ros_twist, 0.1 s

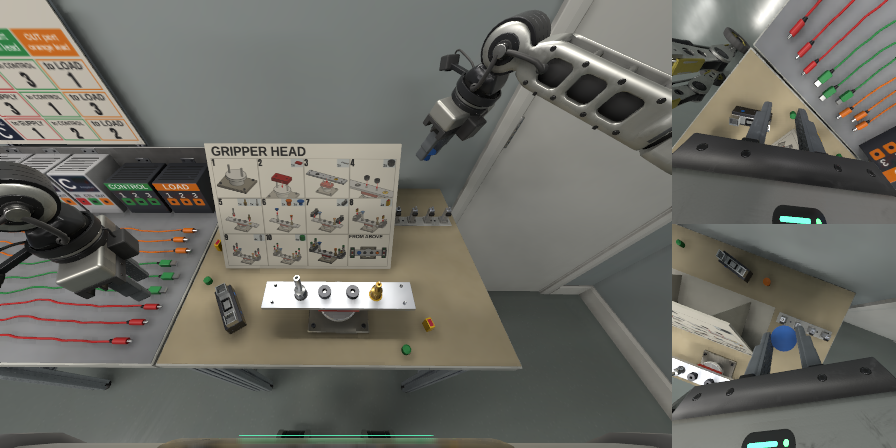R 561 -203 1097, 29 18 -94, 54 -84 1, 32. L 301 350 990, 0 0 -100, 84 54 0, 34. Base. Head 0 49. Camera 118 0 1360, 66 0 -75, 0 -100 0

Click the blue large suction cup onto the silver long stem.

right_twist: {linear: {x: -0.197, y: 0.144, z: 0.002}, angular: {x: -0.03, y: 0.00, z: 0.84}}
right_gripper: {position: 0.022}
left_twist: {linear: {x: 0.000, y: 0.000, z: 0.000}, angular: {x: 0.00, y: 0.00, z: 0.00}}
left_gripper: {position: 0.034}
cmd_vel: {linear: {x: 0.000, y: 0.000}, angular: {z: 0.00}}
head: {pan: 0.00, tilt: 0.00}
